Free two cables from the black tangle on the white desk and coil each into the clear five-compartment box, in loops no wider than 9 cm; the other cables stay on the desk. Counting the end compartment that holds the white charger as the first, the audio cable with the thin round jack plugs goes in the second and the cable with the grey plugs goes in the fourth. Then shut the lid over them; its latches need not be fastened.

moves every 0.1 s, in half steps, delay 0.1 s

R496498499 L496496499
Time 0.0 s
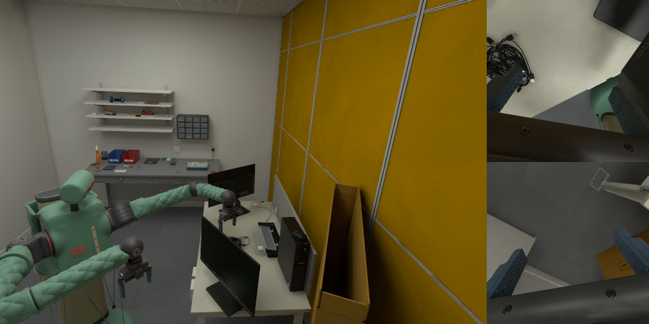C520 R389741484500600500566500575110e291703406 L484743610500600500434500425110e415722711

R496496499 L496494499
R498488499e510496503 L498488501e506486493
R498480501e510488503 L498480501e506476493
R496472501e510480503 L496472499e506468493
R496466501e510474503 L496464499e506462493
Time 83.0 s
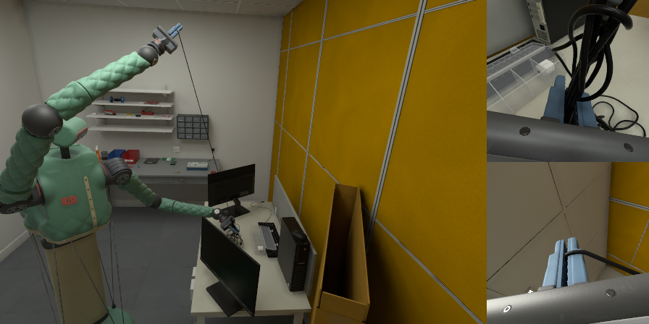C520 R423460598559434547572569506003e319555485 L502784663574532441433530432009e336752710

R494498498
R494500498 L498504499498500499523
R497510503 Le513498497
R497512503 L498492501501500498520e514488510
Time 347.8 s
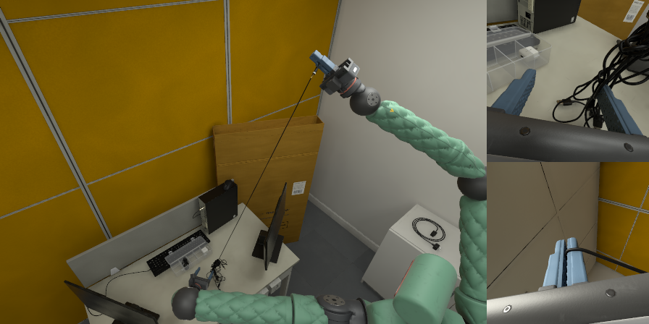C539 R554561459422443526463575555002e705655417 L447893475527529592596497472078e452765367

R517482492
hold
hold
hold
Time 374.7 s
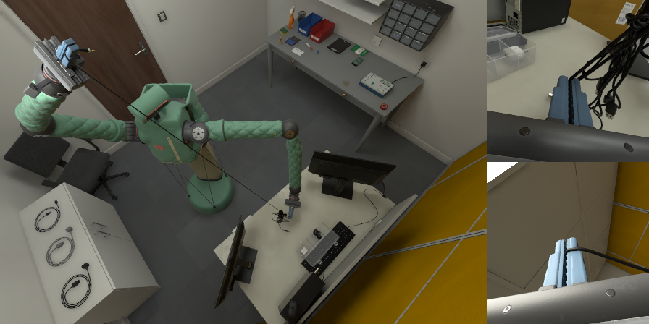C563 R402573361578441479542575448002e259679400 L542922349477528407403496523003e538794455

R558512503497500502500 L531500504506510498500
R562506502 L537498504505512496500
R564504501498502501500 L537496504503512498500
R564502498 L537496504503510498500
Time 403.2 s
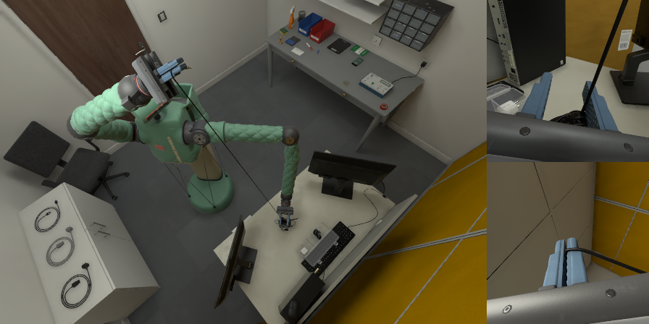C563 R458584355582447479536577447002e309682396 L529911334485502401404522515040e537796446

R488480504
R488484504
hold
hold
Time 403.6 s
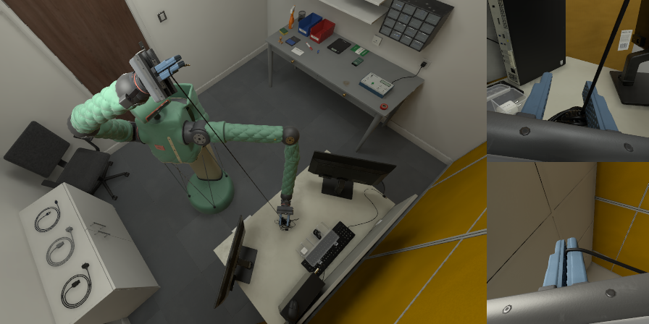C563 R458582355582447479536577448002e310681398 L529911334485502401404522515040e537796446

hold
hold
hold
hold
R483484508
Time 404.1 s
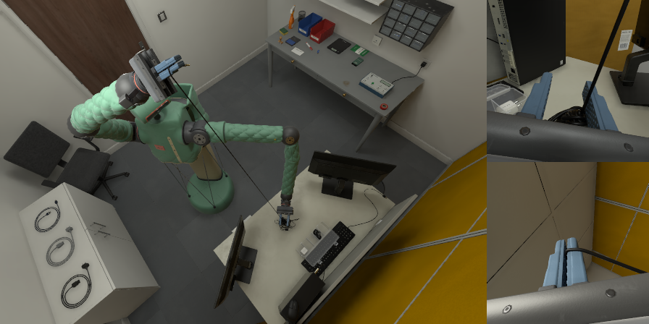C563 R458582355582447479536577448002e310681398 L529911334485502401404522515040e537796446

R473480508 L501506504
R466476509
R465470507 L498508504
R466470509
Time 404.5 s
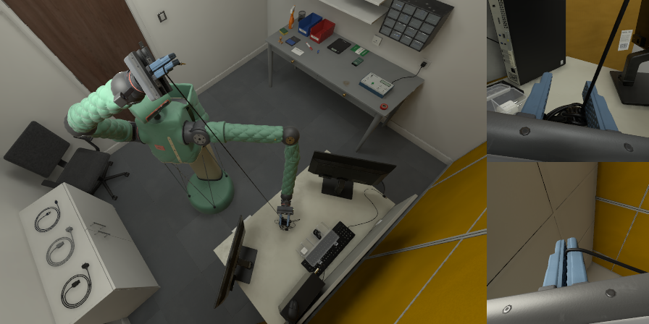C563 R453581356582447479536577448002e306680399 L529911333485502401404522515040e537796446

R467472510 L501510504
R468474508 L504512505
R465472507
R463470508 L501512504
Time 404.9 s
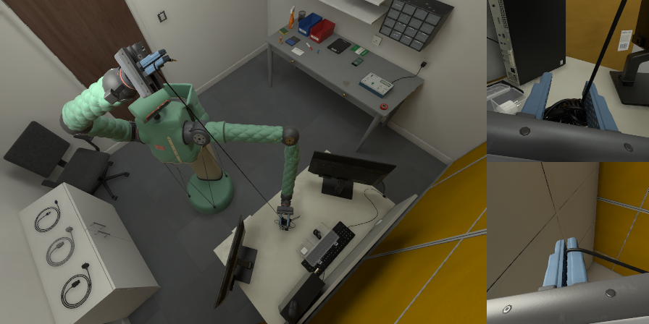C563 R450579356582447479536577448002e303679400 L529911333485502401404521515040e537797446

R463470508 L501512504
R463472508
R466474509 L501510504499500496497
R476480509 L501508504500500497490
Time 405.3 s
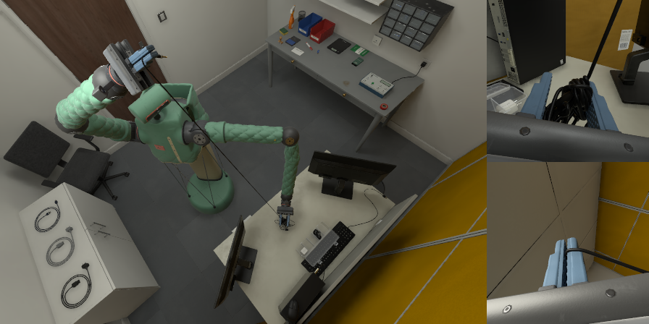C563 R444576357582447479537577448002e298677401 L529912333485502401404522515040e537798445

L501508504500500497490
hold
L501508504499500498507
hold
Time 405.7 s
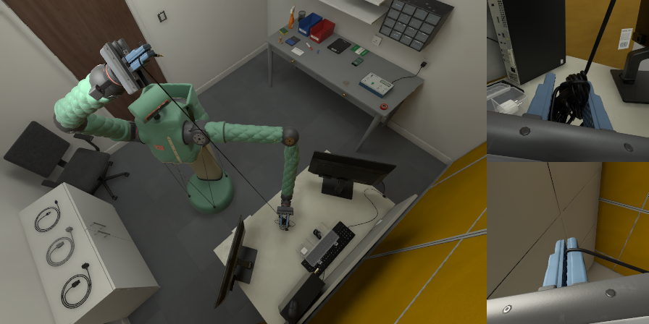C563 R443576357582447479536577448002e297677401 L529912333484502401404523516032e537798445

hold
hold
hold
hold
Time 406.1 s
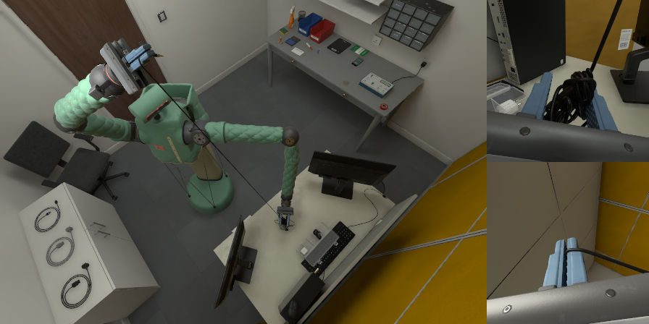C563 R443576357582447479536577448002e297677401 L529913333484502401404523516039e537798445

hold
hold
hold
hold
